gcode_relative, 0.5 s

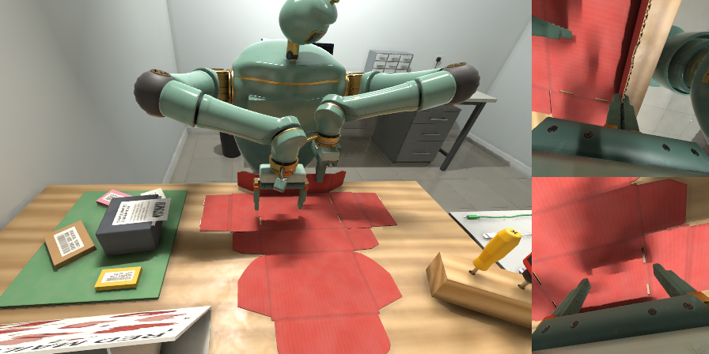R 464 -60 46, 0 0 -100, -1 -100 0, 110. L 363 80 63, 2 2 -100, -100 1 -2, 3. Base. Camera 946 -166 498, -80 11 -59, 10 99 5

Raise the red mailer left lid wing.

T1 G91 G1 X-1.0 Y0.3 Z0.2
T2 G91 G1 X-1.4 Y0.3 Z0.0 A-0.1 B-0.1 C0.1 S39.7
